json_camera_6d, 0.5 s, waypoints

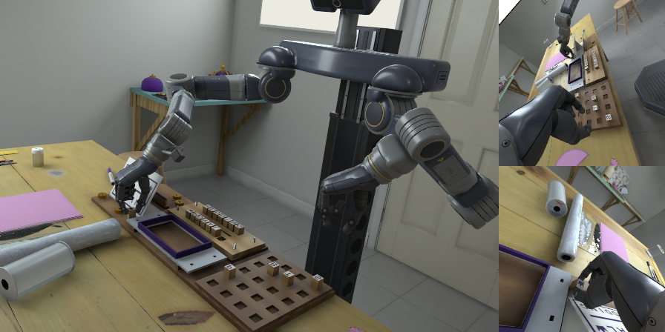R -307 112 1094, -11 94 31, -87 6 -49, 5, tips 15 32 124, 16 61 125, 7 43 71, -10 40 63, -21 40 57. L 170 112 815, -10 94 32, 86 25 -45, 13, tips 15 -27 124, 15 -67 126, 7 -44 74, -10 -40 66, -21 -39 59. Base. Camera 530, 10 -94 -32
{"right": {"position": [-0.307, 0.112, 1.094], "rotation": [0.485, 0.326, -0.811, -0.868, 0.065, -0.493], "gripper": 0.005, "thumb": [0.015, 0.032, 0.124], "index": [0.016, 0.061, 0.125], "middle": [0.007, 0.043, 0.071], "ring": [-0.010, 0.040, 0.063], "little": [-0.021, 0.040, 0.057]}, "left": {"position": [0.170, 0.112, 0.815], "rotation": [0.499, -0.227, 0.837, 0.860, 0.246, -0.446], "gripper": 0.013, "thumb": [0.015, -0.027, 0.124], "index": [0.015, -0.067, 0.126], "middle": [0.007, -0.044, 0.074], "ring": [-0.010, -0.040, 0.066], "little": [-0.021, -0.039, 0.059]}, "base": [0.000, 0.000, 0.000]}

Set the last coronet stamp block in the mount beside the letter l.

{"right": {"position": [-0.293, 0.077, 1.077], "rotation": [0.599, 0.315, -0.736, -0.793, 0.108, -0.600], "gripper": 0.000, "thumb": [0.016, 0.038, 0.122], "index": [0.016, 0.055, 0.123], "middle": [0.007, 0.044, 0.067], "ring": [-0.010, 0.040, 0.058], "little": [-0.021, 0.041, 0.054]}, "left": {"position": [0.170, 0.111, 0.815], "rotation": [0.499, -0.226, 0.837, 0.860, 0.246, -0.447], "gripper": 0.013, "thumb": [0.015, -0.027, 0.124], "index": [0.015, -0.066, 0.126], "middle": [0.007, -0.044, 0.074], "ring": [-0.010, -0.041, 0.065], "little": [-0.021, -0.039, 0.059]}, "base": [0.000, 0.000, 0.001]}
